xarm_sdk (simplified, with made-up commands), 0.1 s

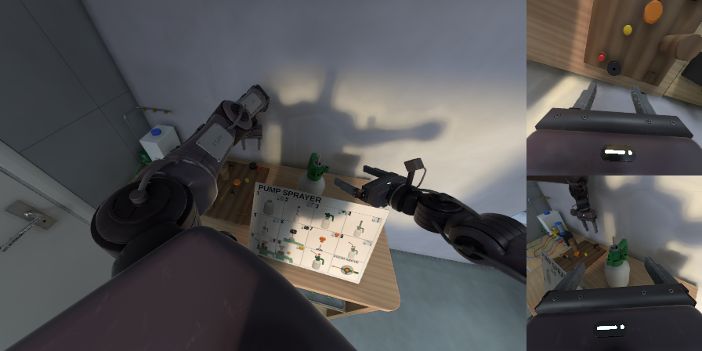R 554 145 321, 25 89 -38, 96 -27 0, 110. L 530 625 153, 2 2 -100, -74 68 0, 64. Base. Head 48 48. Camera 110 62 725, 44 50 -75, 75 -67 0
right.set_servo_cartesian([553.7, 145.0, 320.6, -179.5, -67.8, 74.1])
right.set_gripper_position(850)
left.set_servo_cartesian([530.3, 624.9, 153.1, -180.0, 1.9, -132.6])
left.set_gripper_position(494)
base.move(0.0, 0.0, 0.0)
head.move(48.3, 48.1)

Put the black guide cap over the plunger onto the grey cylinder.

right.set_servo_cartesian([554.3, 145.1, 321.2, -179.6, -67.9, 74.1])
left.set_servo_cartesian([530.6, 624.3, 134.0, -179.9, 1.9, -132.6])
head.move(48.2, 48.1)
